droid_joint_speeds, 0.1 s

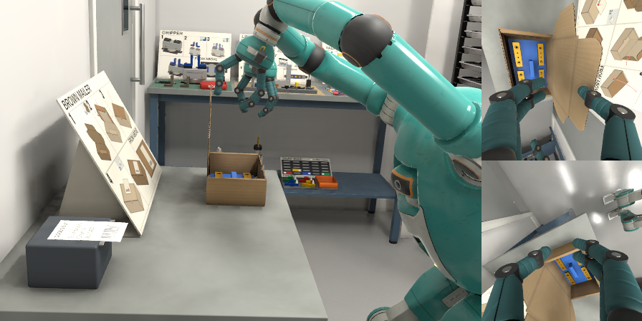R joints 129 74 -64 99 106 -107 -97, 512 -212 172, 10 0 -100, -90 42 -9, 33, tips 0 -25 145, 12 25 146, -12 25 146. L joints 156 41 -90 78 -78 87 69, 580 -22 237, 45 -1 -90, 90 1 45, 50, tips 0 34 145, 12 -33 147, -12 -33 146. Torso joints 336. Base. Camera 621 1230 451, -5 -96 -28, -100 4 5

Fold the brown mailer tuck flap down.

[-0.13, 0.05, 0.01, -0.46, -0.33, 0.03, -1.64, 0.73, 0.000, 0.000, 0.000, 0.000, 0.000, 0.000, 0.000, 0.000, 0.000, 0.03, -0.07, 0.11, -0.33, -0.48, 0.00, -0.22, 0.61, 0.000, 0.000, 0.000, 0.000, 0.000, 0.000, 0.000, 0.000, 0.000, 0.006, 0.000, 0.000, 0.00]
